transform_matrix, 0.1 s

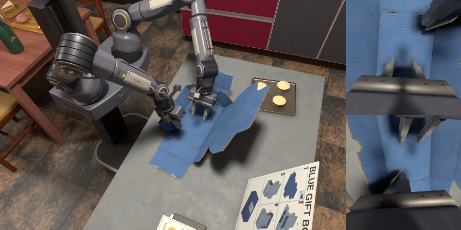R 480 -87 897, 28 9 -96, 96 -2 28, 0. L 525 17 867, 0 -35 -94, -100 1 0, 45. Base. Camera 830 -576 1759, -37 48 -79, 86 50 -10
right matrix: -0.003 0.960 0.281 0.480 0.996 -0.023 0.087 -0.087 0.090 0.280 -0.956 0.897; gripper: 0.000
left matrix: -0.012 -1.000 -0.004 0.525 -0.937 0.012 -0.348 0.017 0.348 -0.001 -0.937 0.867; gripper: 0.045
base: 0.000 0.000 0.000

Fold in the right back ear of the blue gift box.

right matrix: -0.009 0.981 0.192 0.511 0.975 -0.034 0.218 -0.118 0.221 0.189 -0.957 0.895
left matrix: -0.012 -1.000 -0.005 0.524 -0.939 0.013 -0.342 0.017 0.342 0.001 -0.940 0.854
